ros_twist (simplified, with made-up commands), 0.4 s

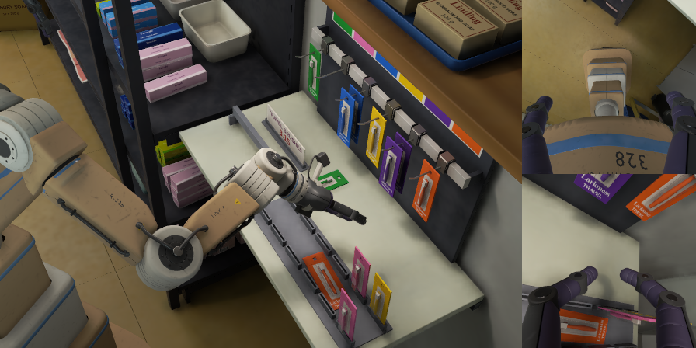R 358 -736 141, 38 -69 -62, -40 -72 56, 25, tips 0 -21 147, 0 20 147. L 283 -26 437, 0 0 -100, 0 -100 0, 126, tips 0 75 146, 0 -74 147. Base. Camera -442 -918 1124, 61 30 -73, 45 -89 1

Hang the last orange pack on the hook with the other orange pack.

right_twist: {linear: {x: -0.035, y: 0.007, z: -0.058}, angular: {x: 0.13, y: 0.66, z: 0.18}}
right_gripper: {position: 0.025}
right_thumb: {thumb_x: 0.000, thumb_y: 0.000, thumb_z: 0.000}
right_index: {index_x: 0.000, index_y: 0.000, index_z: 0.000}
left_twist: {linear: {x: 0.000, y: 0.000, z: 0.000}, angular: {x: 0.00, y: 0.00, z: 0.00}}
left_gripper: {position: 0.126}
left_thumb: {thumb_x: 0.000, thumb_y: 0.000, thumb_z: 0.000}
left_index: {index_x: 0.000, index_y: 0.000, index_z: 0.000}
cmd_vel: {linear: {x: 0.000, y: 0.000}, angular: {z: 0.000}}
